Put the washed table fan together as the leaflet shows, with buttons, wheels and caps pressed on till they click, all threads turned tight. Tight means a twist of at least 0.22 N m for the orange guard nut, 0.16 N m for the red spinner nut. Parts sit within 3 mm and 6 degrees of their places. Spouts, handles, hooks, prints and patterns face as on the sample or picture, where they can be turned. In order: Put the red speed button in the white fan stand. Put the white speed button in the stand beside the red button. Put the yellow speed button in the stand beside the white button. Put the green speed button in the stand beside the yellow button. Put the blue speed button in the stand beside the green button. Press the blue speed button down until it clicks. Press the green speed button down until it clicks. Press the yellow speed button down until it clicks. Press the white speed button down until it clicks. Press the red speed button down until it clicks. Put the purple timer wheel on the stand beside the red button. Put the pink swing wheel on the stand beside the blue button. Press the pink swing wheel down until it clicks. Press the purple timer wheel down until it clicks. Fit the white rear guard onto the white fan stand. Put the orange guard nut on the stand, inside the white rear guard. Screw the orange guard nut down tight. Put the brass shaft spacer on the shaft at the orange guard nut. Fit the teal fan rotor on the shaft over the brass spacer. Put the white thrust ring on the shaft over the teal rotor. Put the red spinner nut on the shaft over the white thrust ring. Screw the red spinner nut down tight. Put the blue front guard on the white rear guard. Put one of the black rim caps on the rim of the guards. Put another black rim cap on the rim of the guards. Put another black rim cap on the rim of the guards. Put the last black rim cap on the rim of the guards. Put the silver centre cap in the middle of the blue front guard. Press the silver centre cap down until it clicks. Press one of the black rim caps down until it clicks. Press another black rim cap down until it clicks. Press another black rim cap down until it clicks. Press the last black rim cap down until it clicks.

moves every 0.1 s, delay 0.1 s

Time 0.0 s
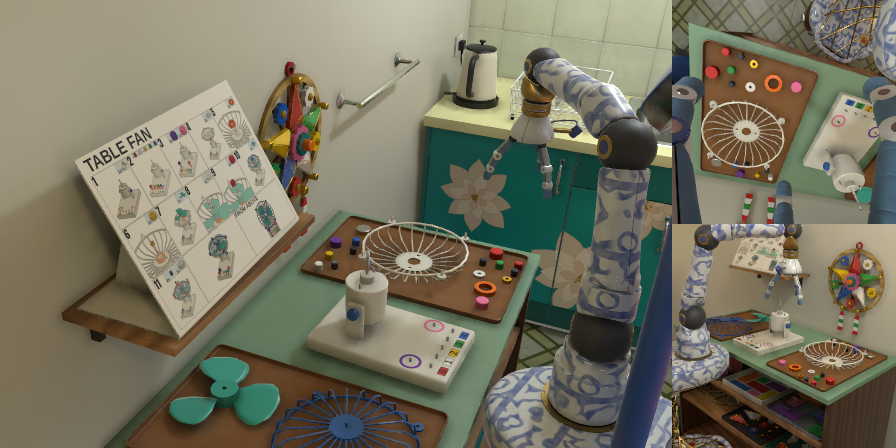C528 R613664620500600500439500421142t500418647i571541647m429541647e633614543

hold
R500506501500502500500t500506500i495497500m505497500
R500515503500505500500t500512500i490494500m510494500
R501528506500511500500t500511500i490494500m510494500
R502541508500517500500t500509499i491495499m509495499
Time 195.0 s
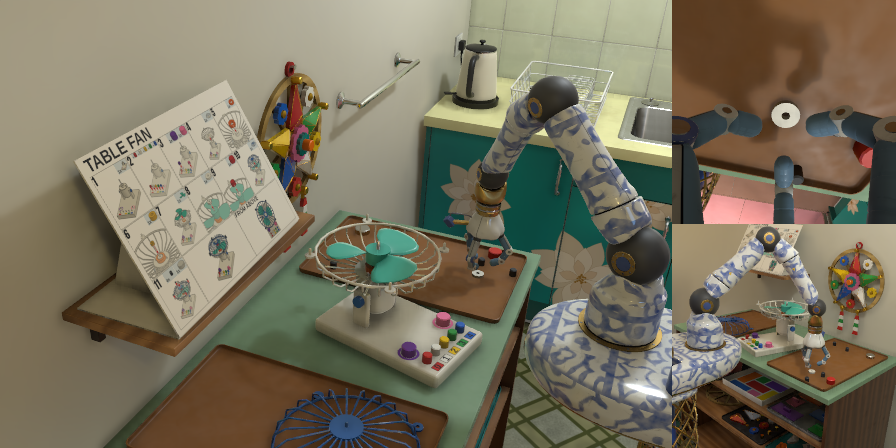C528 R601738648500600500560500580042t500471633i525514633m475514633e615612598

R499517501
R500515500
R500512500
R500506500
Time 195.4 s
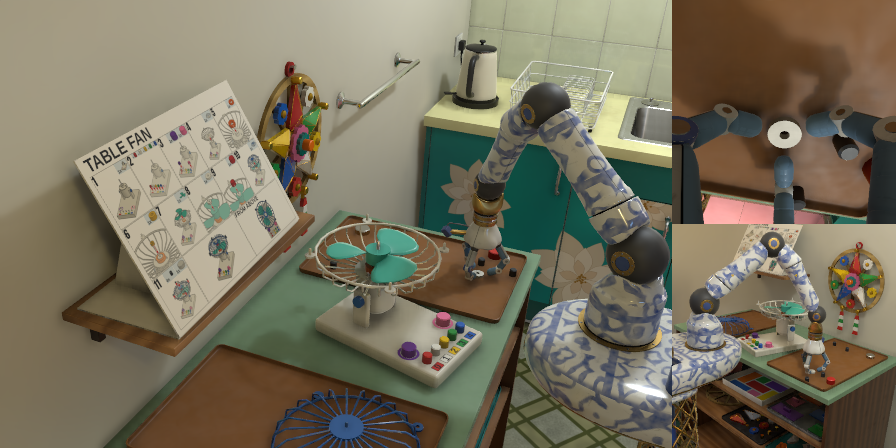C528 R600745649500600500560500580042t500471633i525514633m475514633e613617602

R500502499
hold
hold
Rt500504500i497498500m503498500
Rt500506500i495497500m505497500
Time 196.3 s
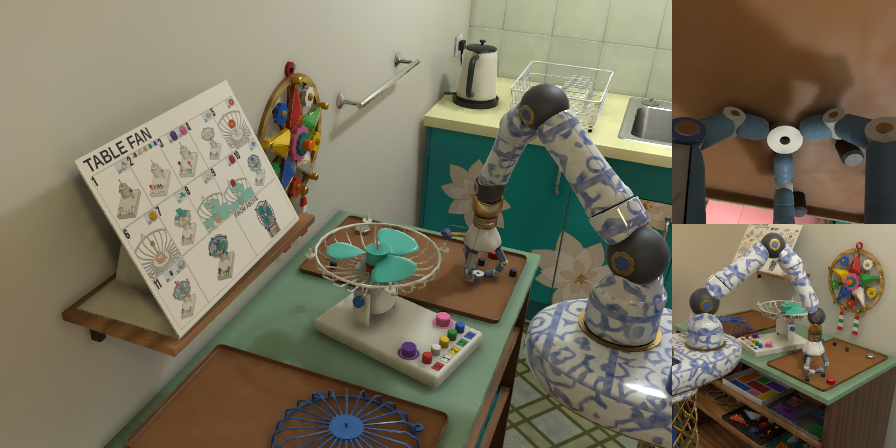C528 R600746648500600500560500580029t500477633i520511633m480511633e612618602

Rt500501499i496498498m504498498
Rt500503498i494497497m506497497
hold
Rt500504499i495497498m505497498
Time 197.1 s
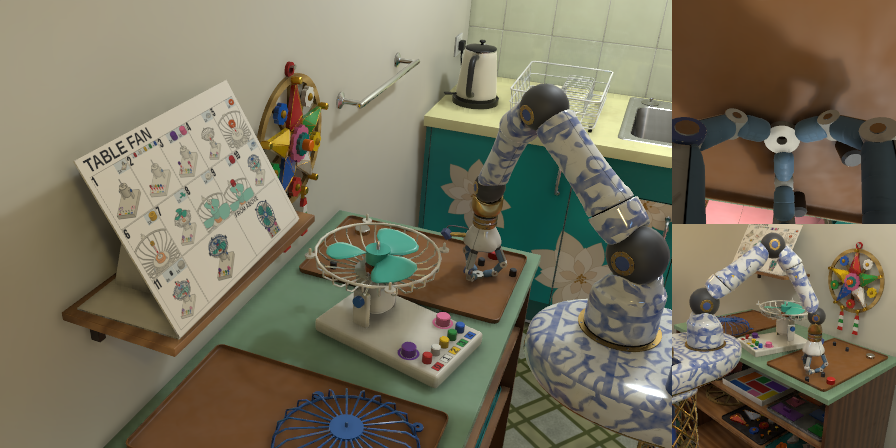C528 R600746648500600500560500580024t500479632i517509632m483510632e612618602

R499479500i497499498m503498498
R497468498t500501499
R493460495i498499499m502499499
R485453487
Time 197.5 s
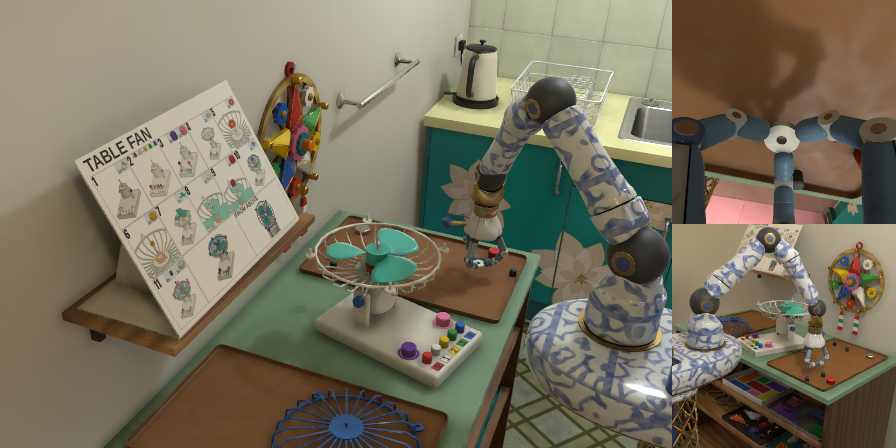C528 R599736648500600500560500580025t500478632i517509632m483510632e614613598

R477449481t500502499i497499499m503499499
R470450476i496499498m504498498
R466453474t500503499
R463456472
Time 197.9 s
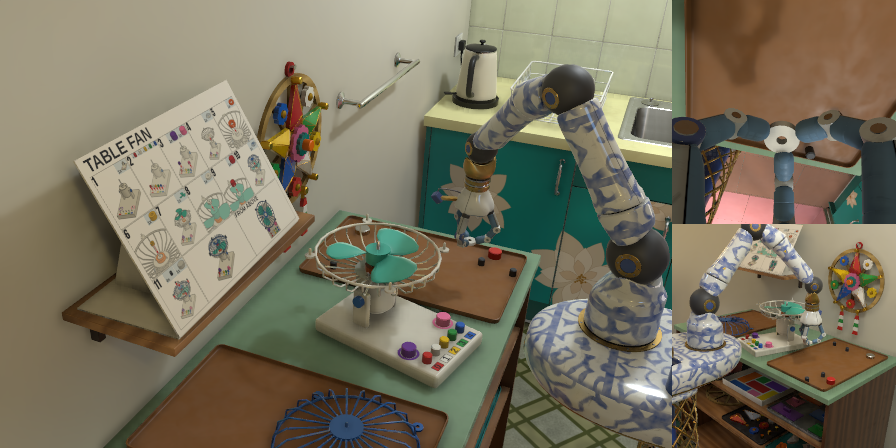C528 R589715639500600500560500580025t500478632i517510632m483510632e616603583

R461459470t500502499
R459462469i497498499m503498498
R458464468i498498499
R457466468t500501499i498499499m503499498
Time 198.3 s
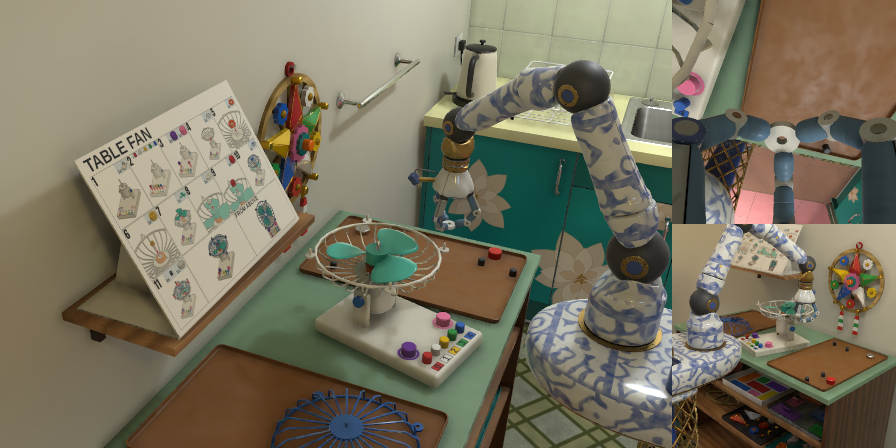C528 R573698625500600500560500580025t500478632i517510632m483510632e619597571

R457469468
R454471466
R453474465t500502499i497499498m503498498
R452480465t500503499i496498498m504498498
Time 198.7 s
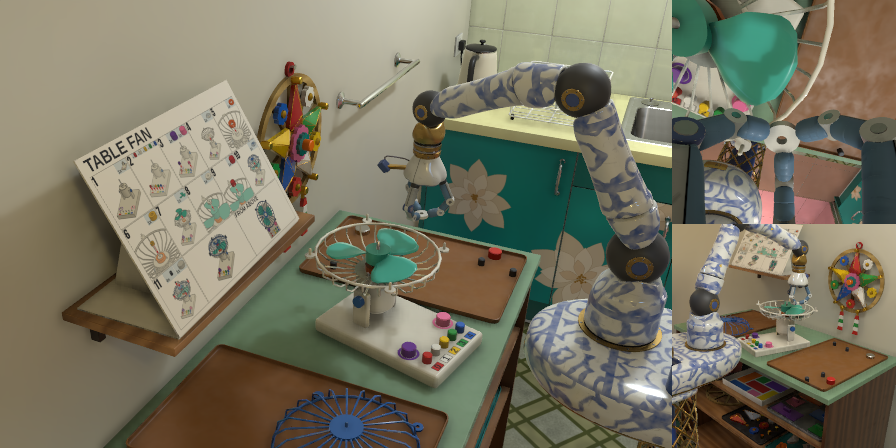C528 R554684611500600500560500580025t500478632i517510632m483510632e617596565

R451486466t500503498i495498497
R455501469m505497497
R463515475m505497498
R478522485
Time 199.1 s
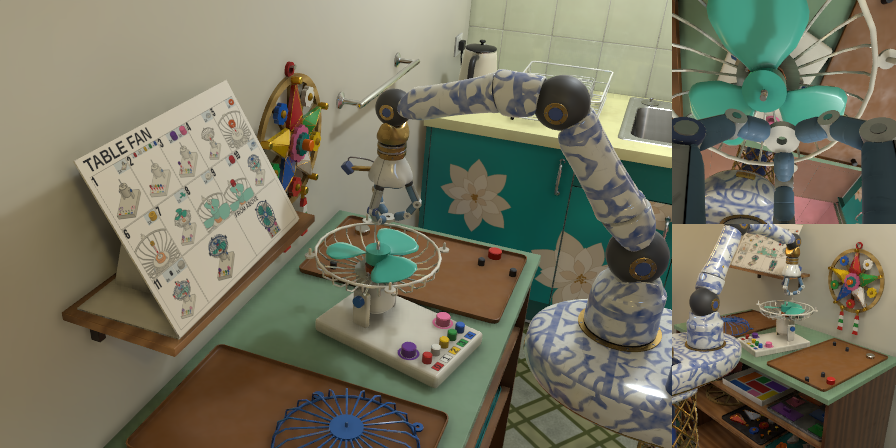C528 R535681596501600500560499580024t500478632i517509632m483510632e607601561

R492521494
R500513500i496498498
hold
hold
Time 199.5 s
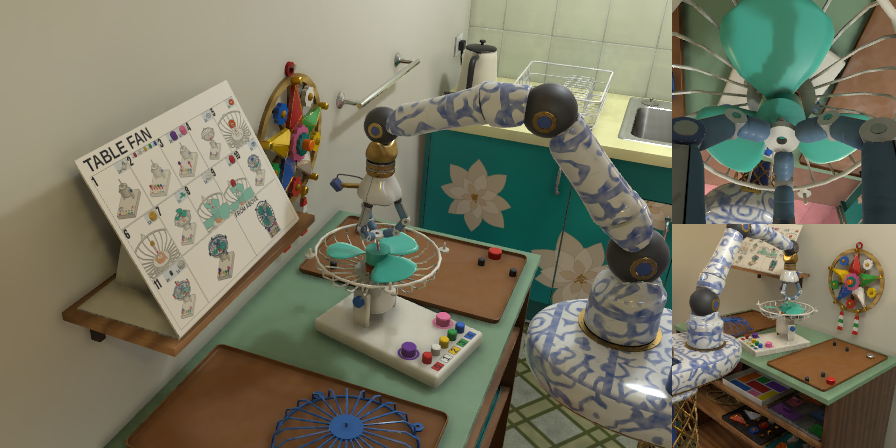C528 R532688593500600500560500580024t500478632i517509632m483510632e602604560

R500499500
R500500500
R501502500498500499500t500502499m504498497
R502504499496500498500
R502505499496500498500i497499499
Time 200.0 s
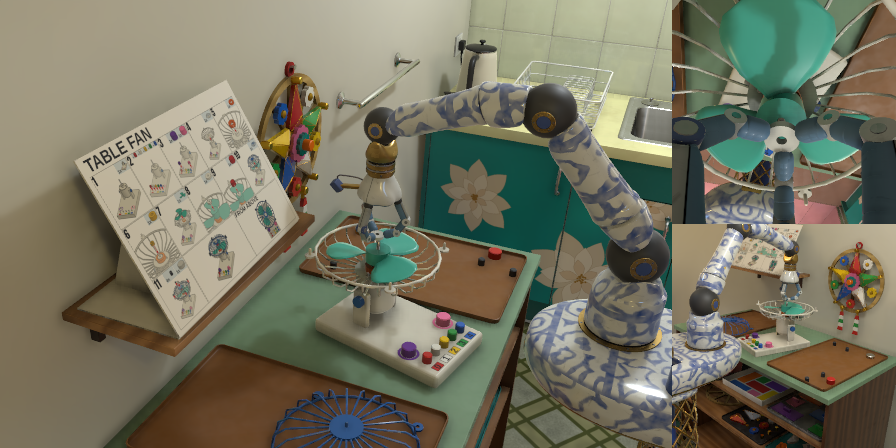C528 R532689593501600498560501580024t500478632i517509632m483510632e602605561

R502506499497500499500
R501506499498500499500t500503499i496498498m505498497
R501506500
R500504500
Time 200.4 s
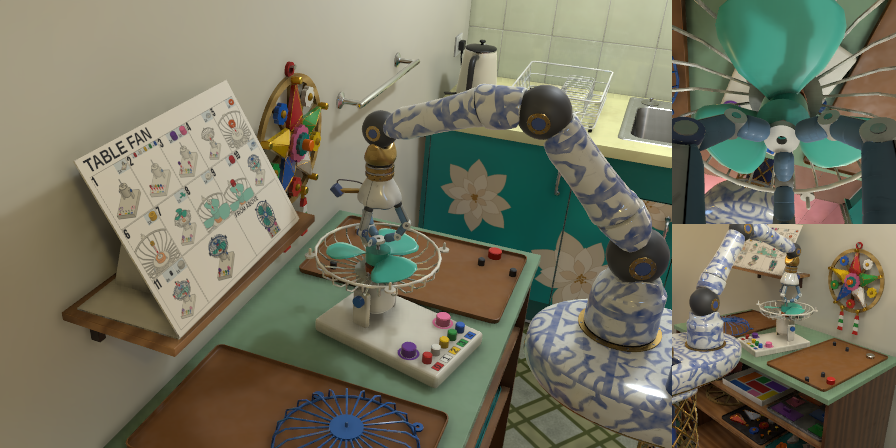C528 R532691593503600494560503580024t500478632i517509632m483510632e601606562

hold
hold
R500506500t500502499i496499498m503498498
R500511500
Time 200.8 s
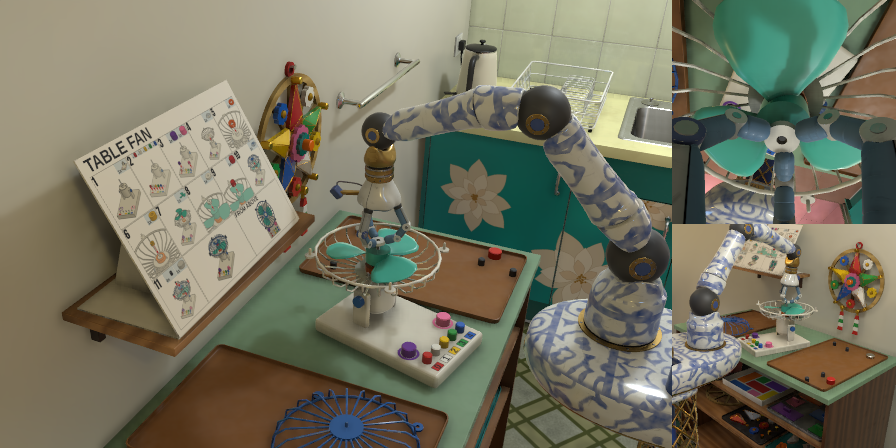C528 R532692593503600494560503580024t500478632i517509632m484510632e600606562

R500508500
hold
hold
Ri497499498
Rt500501500i499500500m501499500
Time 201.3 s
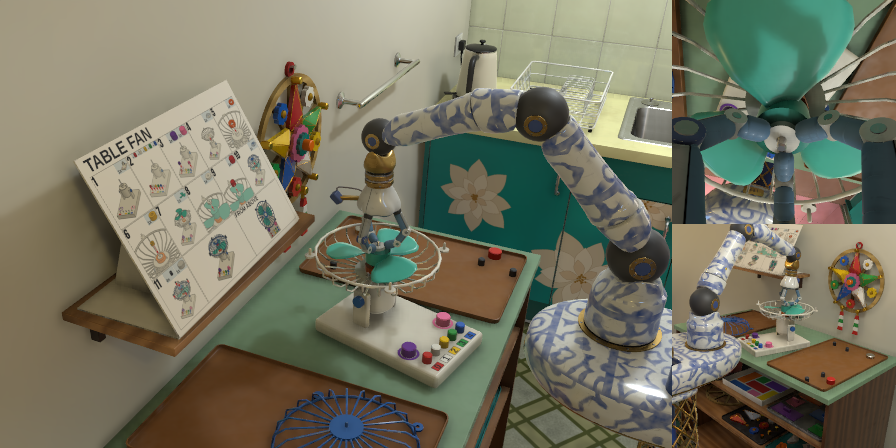C528 R533695593503600494560503580025t500478632i517510632m483510632e599607562

Rt500499500i501500500m499500500
Rt500498500i501501500m499501500
Rt500498500i502501500m498501500
Rt500497500i502501500m498501500
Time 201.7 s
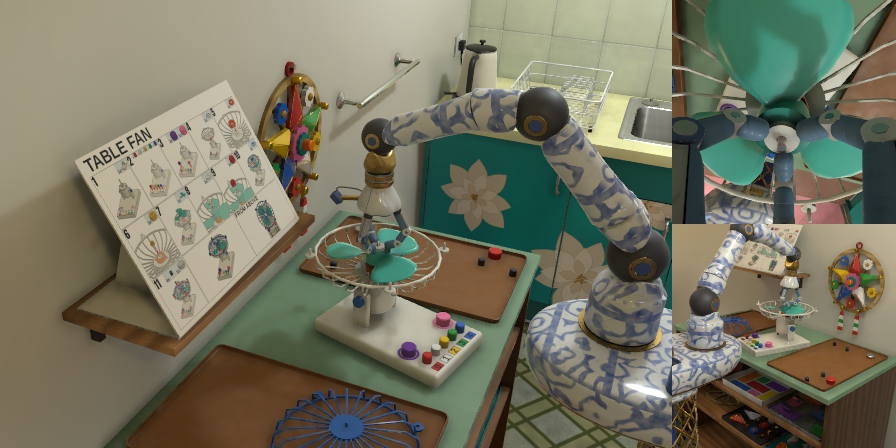C528 R532695593503600494560503580027t500477632i518510632m482510632e599607562

Rt500496500i504503500m496502500
Rt500497500i504502500m496502500
Rt500499500i503502500m497502500
hold
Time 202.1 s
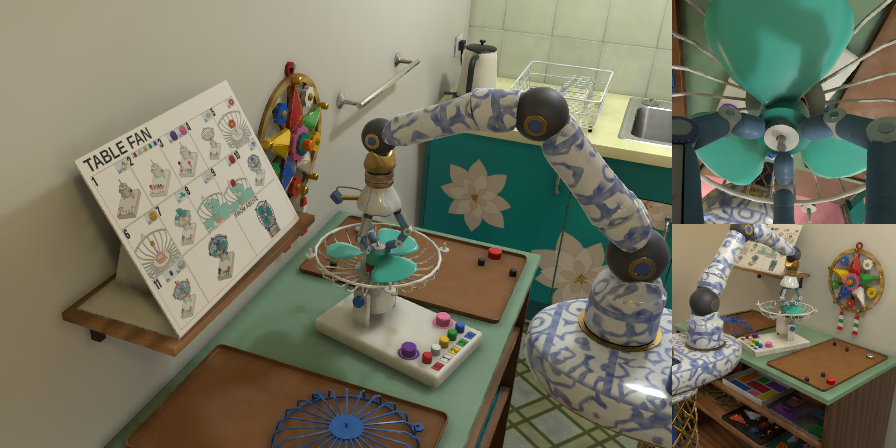C528 R532695593503600494560503580035t500473632i521512632m478512632e599607562

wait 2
R500499500
R500492500
R500484500
R500481500
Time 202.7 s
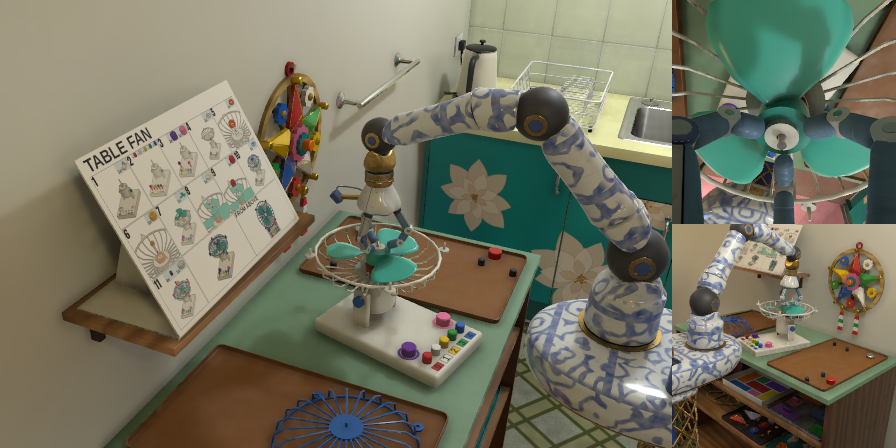C528 R532694593503600494560503580037t500473632i523513632m477513632e600607562

R500483500
R500490501
hold
R500499500
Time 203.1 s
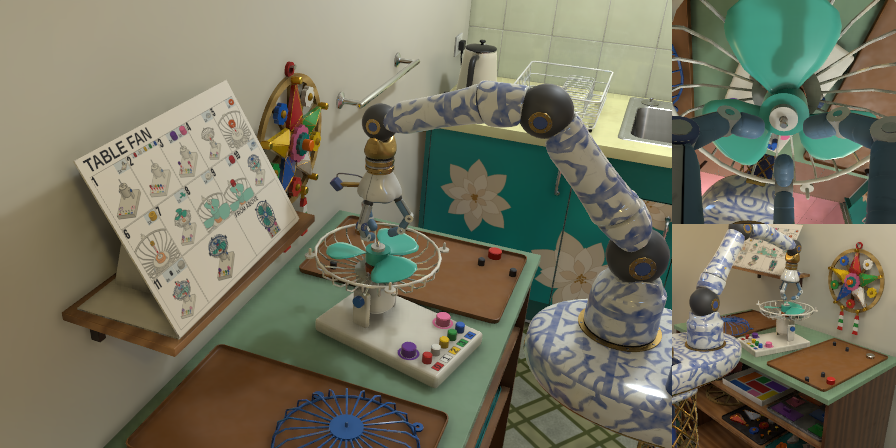C528 R532687593503600494560503580037t500473632i523513632m477513632e601605562

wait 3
Rt500498502i502501502m498501502
Rt500486510i512507510m488507510
Rt500469515i530517516m471517516
Rt500459512i539522512m461522512
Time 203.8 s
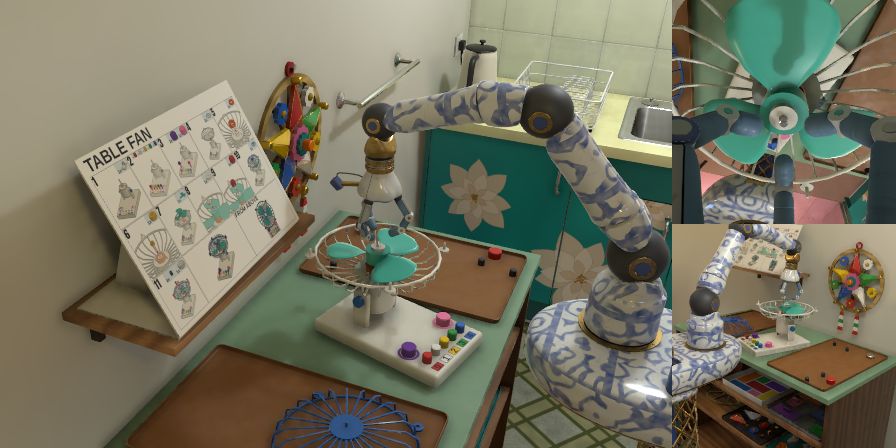C528 R532687593503600494560503580045t500469636i526515636m474515636e601605562

Rt500461504i534520504m466520504
Ri521512498m479512498
Rt500488498
hold
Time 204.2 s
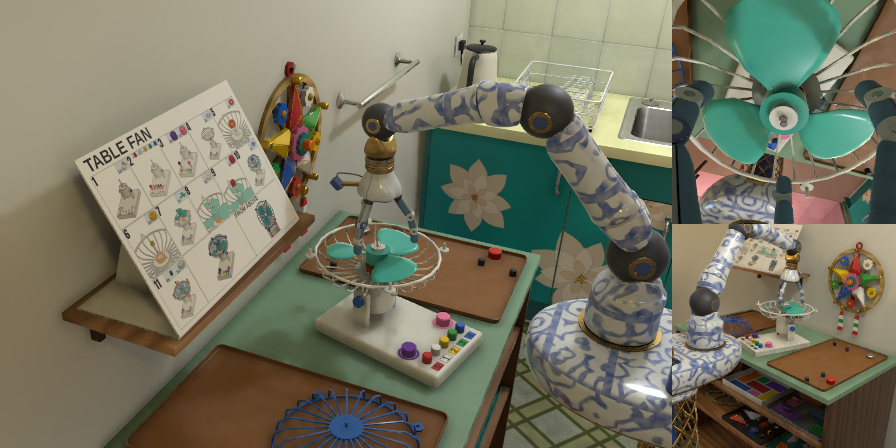C528 R532687593503600494560503580140t500422648i567539648m432539648e601605562

hold
R509498508t500508500i495497500m505497500
R518496516t500513500i490494500m510494500
R525492522500499501500t500512500i490494500m510494500
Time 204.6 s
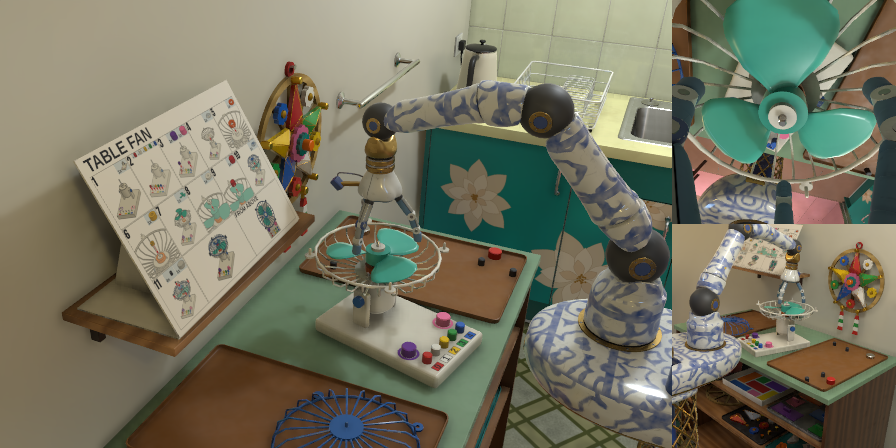C528 R534687594503600494560503580142t500420647i569540647m431540647e602605562

R528488524500498500500t500508500i491495500m510495500
R531487527501498500500t500505500i490495500m510495500
R531489527501498500500t500504500i490495500m510494500
R531491527500498500500t500505500i491494500m510494500
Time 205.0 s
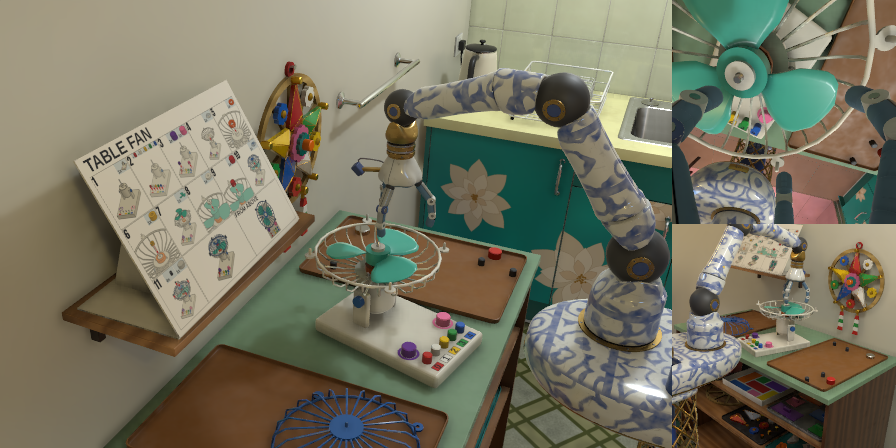C528 R545683605502600495558503581114t500434647i556533647m444532647e609600565

R532494528500498500500t500507500i491494500m510494500
R531497528501498500500t500508500i490494500m510494500
R531498528501498500500t500508500i490494500m510494500
R531501528501497500500t500508500i490494500m510494500
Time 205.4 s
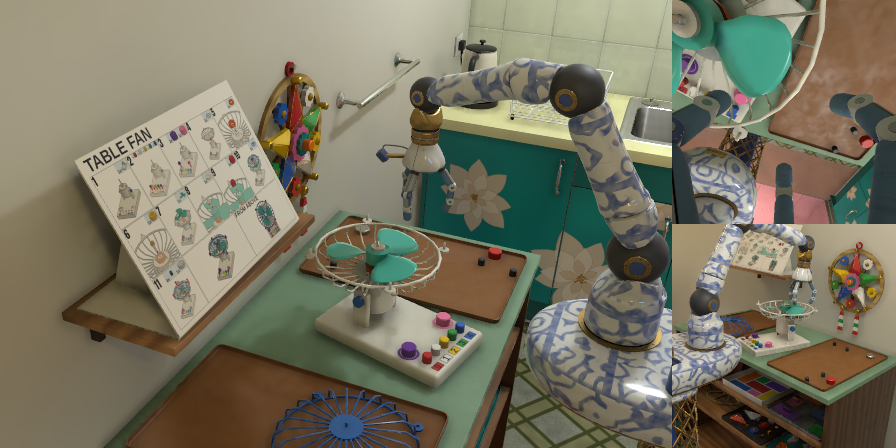C528 R558680617502600495556503583091t500442647i545525647m457525647e616597568

R532503529t500508500i489494500m510494500
R531505528501498500500t500508500i489494500m510494500
R531507528501497500500t500511500i495497500m505497500
R530510527501497500500t500512500i496498500m504498500
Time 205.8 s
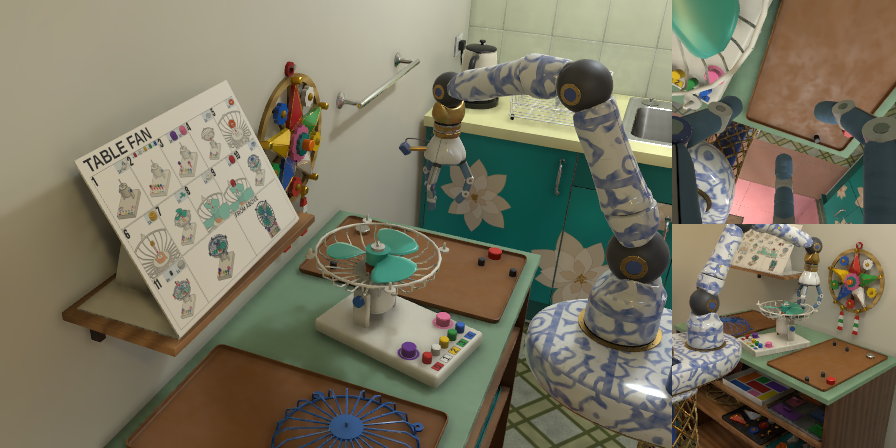C528 R571681630501600496553502585065t500452647i532518647m468518647e620597572

R530512528500497500500t500512500
R530513527500497500500t500502499i494497499m505497499
R529514527501498500500t500505498i491495497m509495497
R528516525501498500500t500502499i499499499m501499499
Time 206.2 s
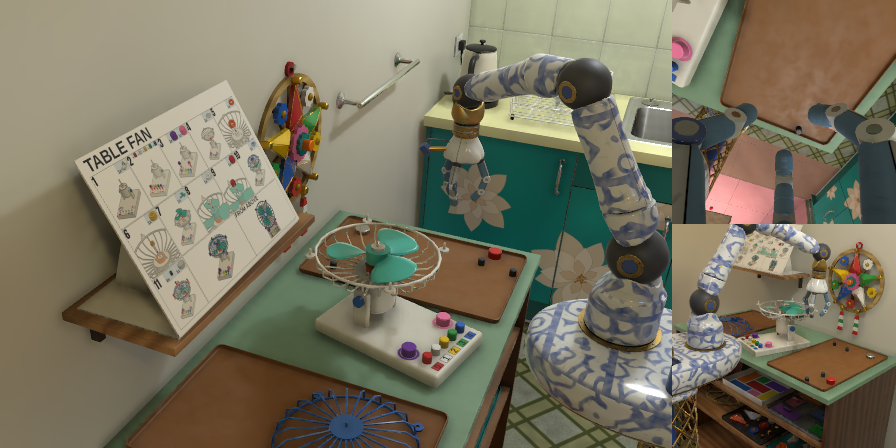C528 R584686642501600496549503587050t500465647i528516647m473516647e621598577

R528518525501497500500t500506499i497498499m503499499
R527520525501497500500t500502501i505503502m495503502
R526521524501498500500i504502501
R525523523501498500500m496502501
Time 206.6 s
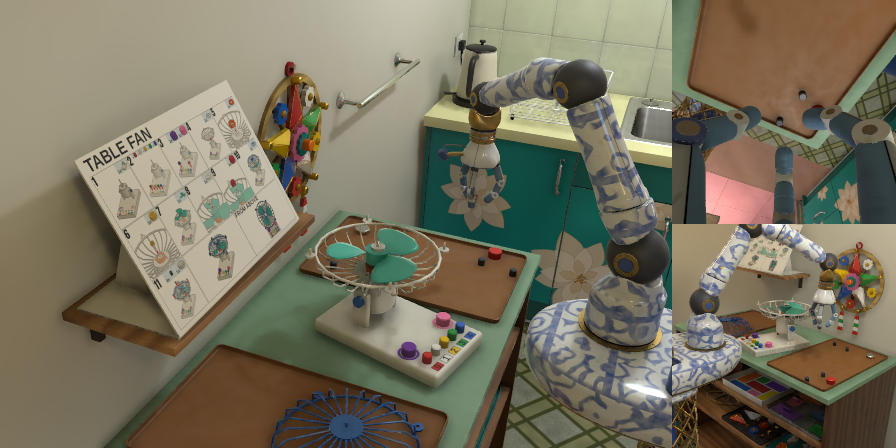C528 R595694653501600497545502589042t500469646i524514646m476514646e622601585

R525525523502498500500
R524527522501497500500
R522528520501498500500
R520531518501498500500
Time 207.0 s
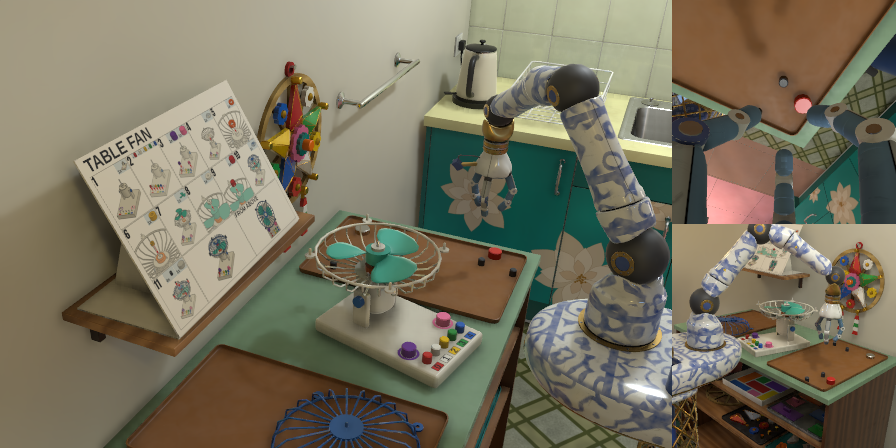C528 R606705664501600498542501591048t500468647i528516646m472516647e622606594

R518533516501498500500
R515536514501498500500
R511537510
R507532505501499501500
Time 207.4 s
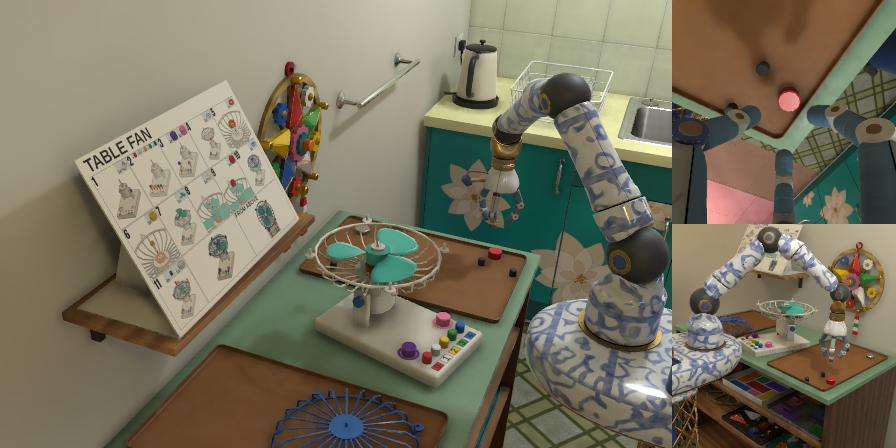C528 R613719671501600499540501592048t500468647i528516646m472516647e622613604

R503524502
R500513500
hold
R500500500
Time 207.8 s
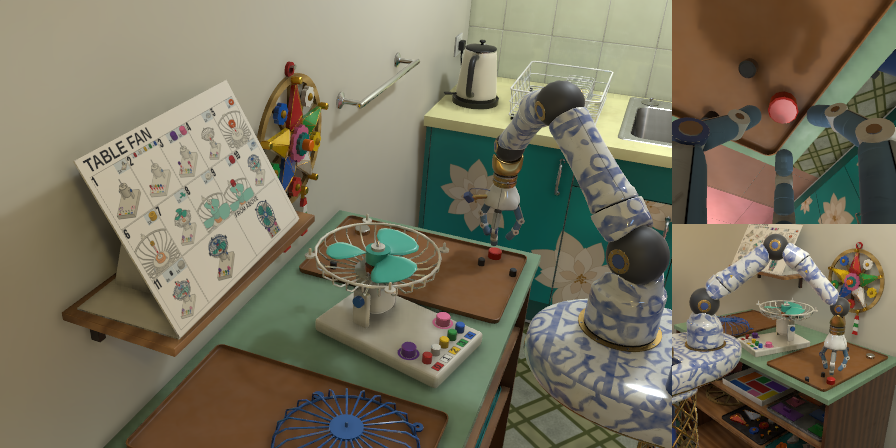C528 R615730673500600500539501592048t500468647i528516646m472516647e622618609

hold
R500501500
R501507499
R501513499
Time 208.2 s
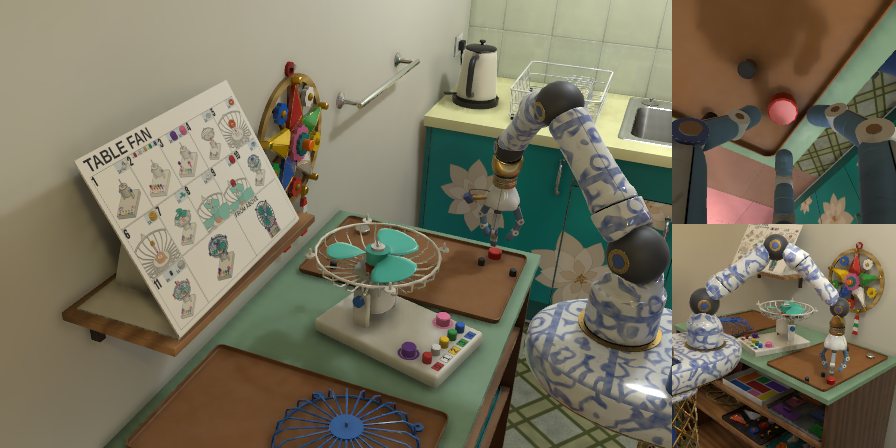C528 R615731673500600500539500592048t500468647i528516646m472516647e622618609

R501517500
R501518500
R500516500
R500512500
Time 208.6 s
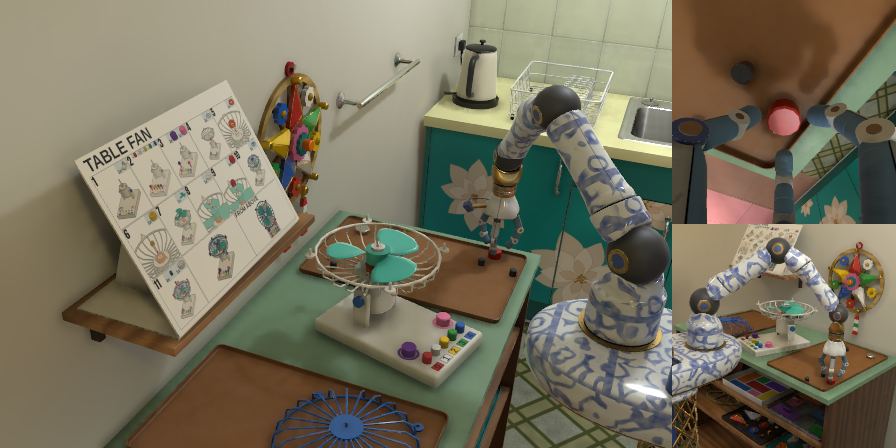C528 R616737673500600500539500592048t500468647i528516646m472516647e621622612

R500507500
hold
hold
hold
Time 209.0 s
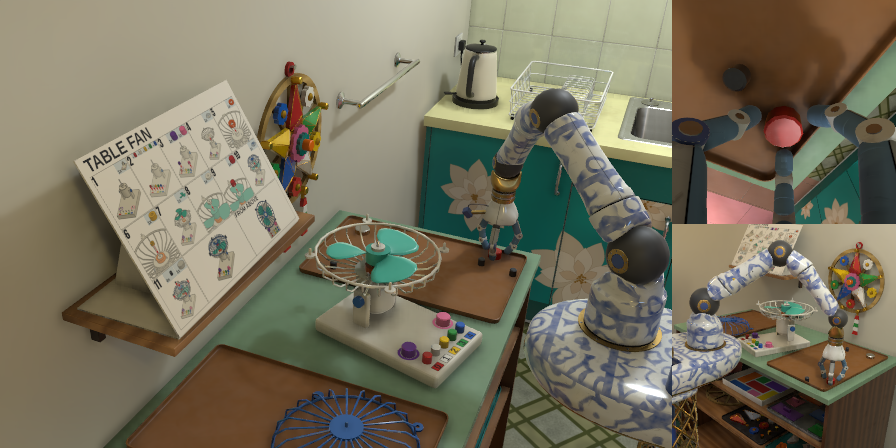C528 R615741673500600500539500592048t500468647i528516646m472516647e621623613

Rt500506500i495498500m505497500
Rt500510500i491495500m509495500
Rt500503499i496498499m504498499
Rt500501500i499500500m501499500
Rt500502500i499499500m502499500
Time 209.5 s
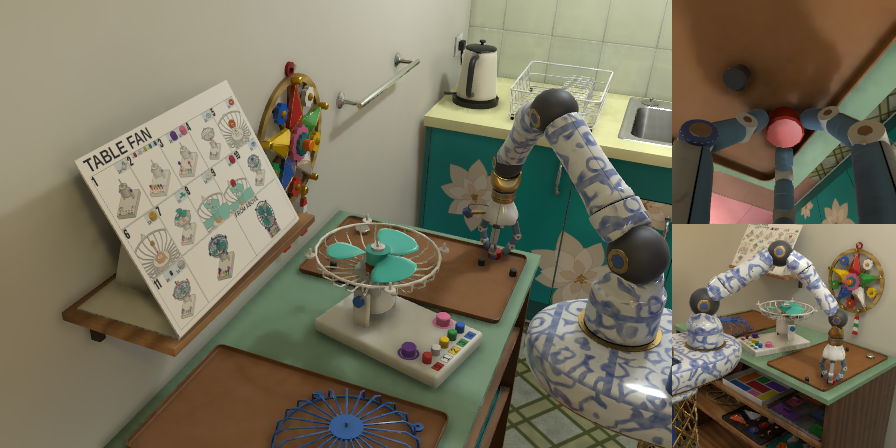C528 R615741673500600500539500592035t500475646i522513646m478513646e621623613

Rt500507499i493496498m507496498
Rt500510496i488493495m512493495
Rt500511496i486492494m514492494
R500494500t500510496
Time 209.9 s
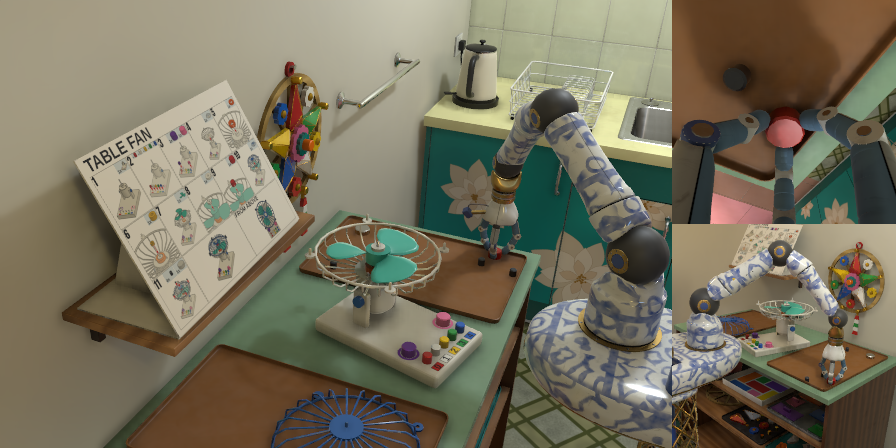C528 R615741673500600500539500592031t500477646i521512646m480512646e621623613

R500485500
R498476497
R493469493
R485463486
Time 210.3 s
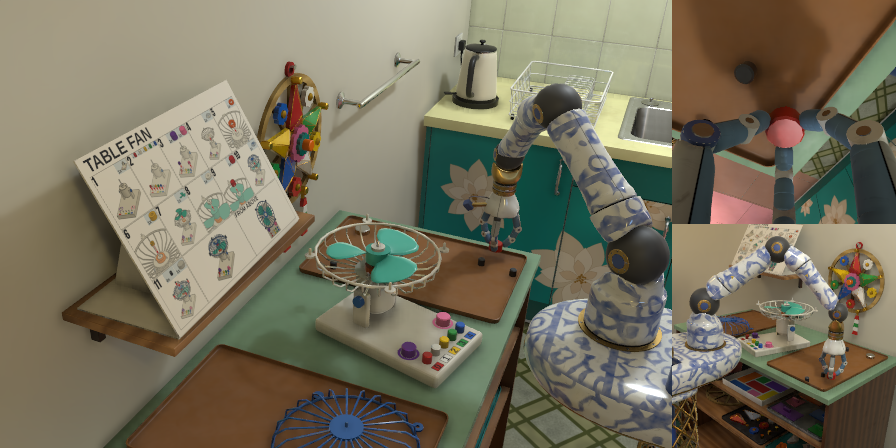C528 R615733672500600500539500592031t500477646i521512646m480512646e621620610

R476459478
R469459472
R465461469
R464463467
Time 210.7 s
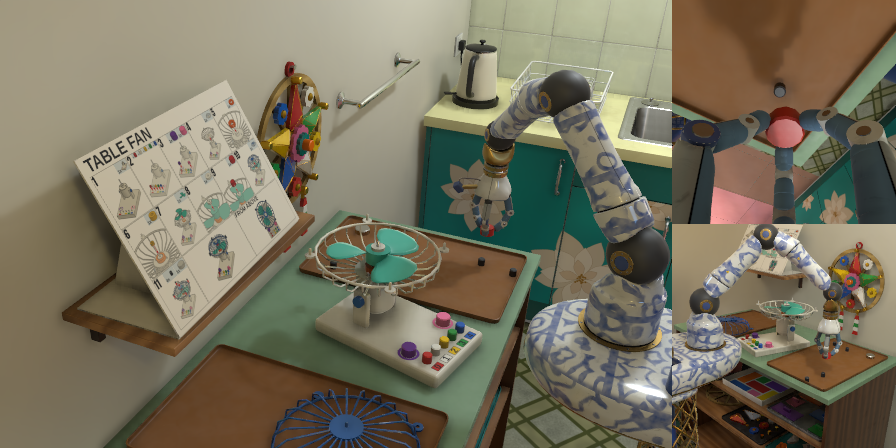C528 R604716661499600500539500592031t500477646i521512646m480512646e620609598

R463465466
R462467466
R462469465
R461470465
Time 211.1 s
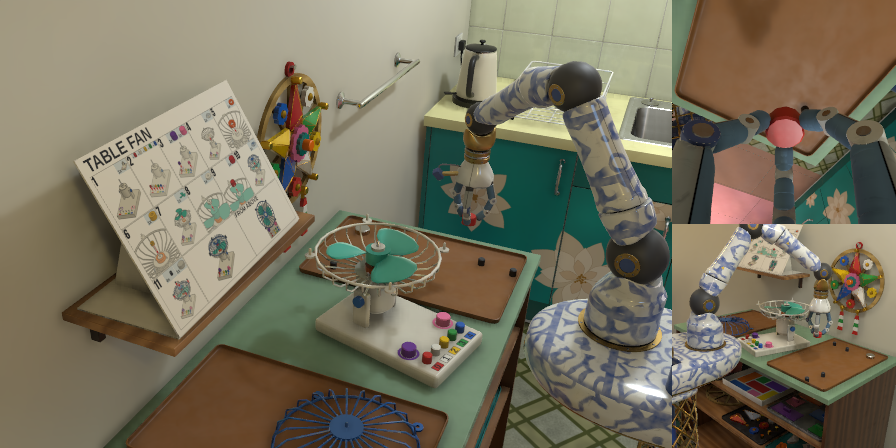C528 R589702646500600500539500592031t500477646i521512646m480512646e619601583

R461471464
R460472464
R460473464
R458474463
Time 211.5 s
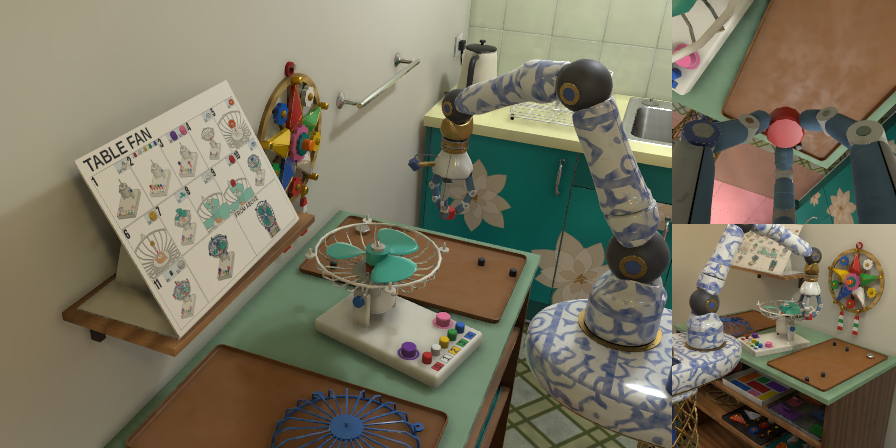C528 R572689630500600500539500592031t500477646i521512646m480512646e620597573

R458476463
R458478464
R457480462
R456483461
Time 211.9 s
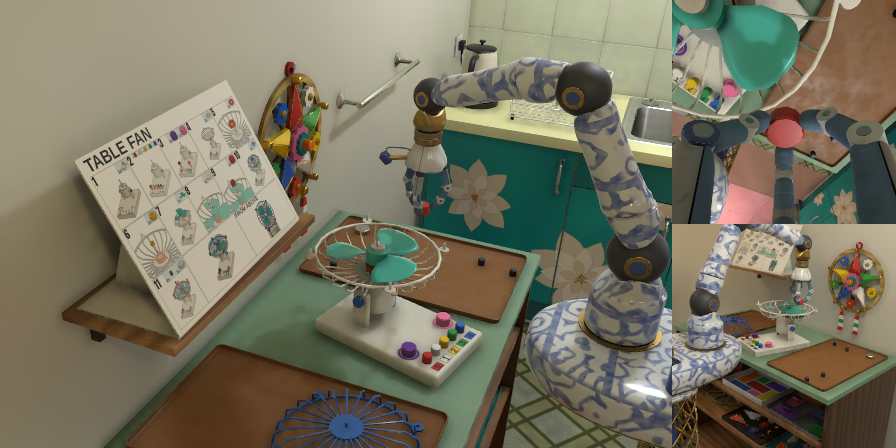C528 R555679614500600500539500592031t500477646i521512646m480512646e618596566

R456487461
R458496464
R463509468
R475517478
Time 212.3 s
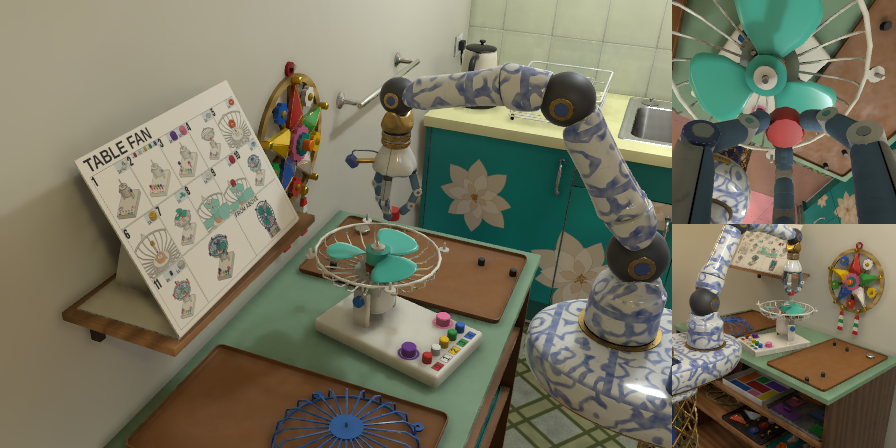C528 R537675597501600500539500592031t500477646i521512646m480512646e610600562

R488520490
R497516498
hold
R501501500
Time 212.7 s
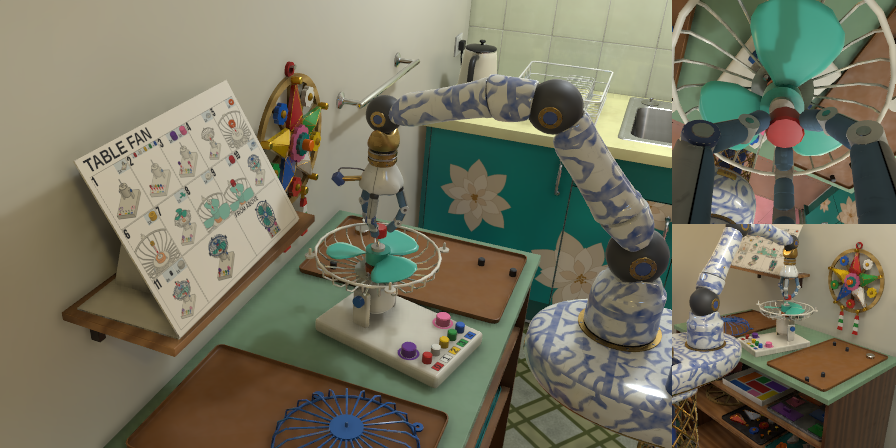C528 R532683593500600500539500592031t500477646i521512646m480512646e605603561

hold
hold
R500505499
R500511498500500501500
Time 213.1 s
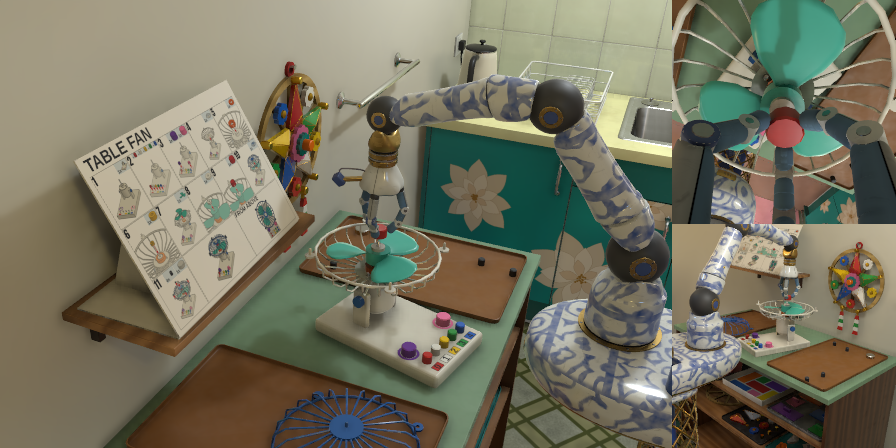C528 R532683593500600500539500592031t500477646i521512646m480512646e605603561

R500512498
R501508499
R501504500
hold
